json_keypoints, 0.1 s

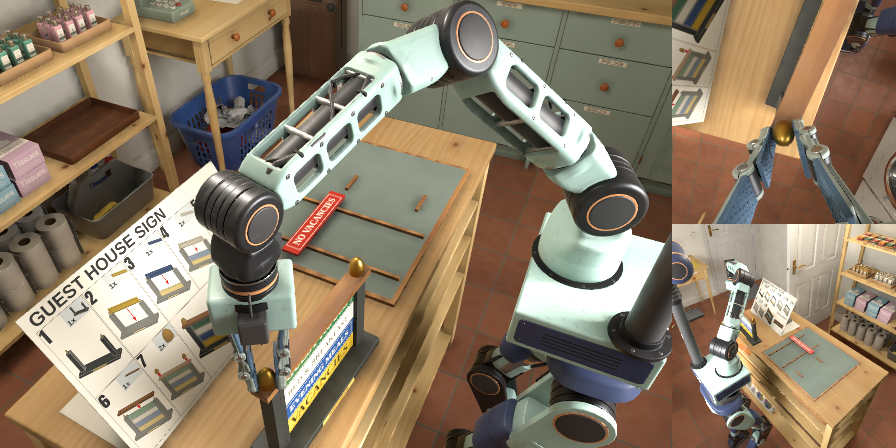R 370 460 216, 0 1 -100, -85 -53 0, 25. Base. Camera 91 802 860, 34 -67 -66, -90 -44 -1
{"arm": {"points": [370.9, 459.2, 336.2, 389.4, 472.1, 216.3, 351.4, 448.5, 216.2]}, "base": [0.0, 0.0, 0.000]}

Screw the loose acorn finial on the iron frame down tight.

{"arm": {"points": [371.4, 457.2, 335.3, 387.1, 459.1, 215.1, 352.8, 456.0, 215.5]}, "base": [0.0, -0.2, 0.000]}
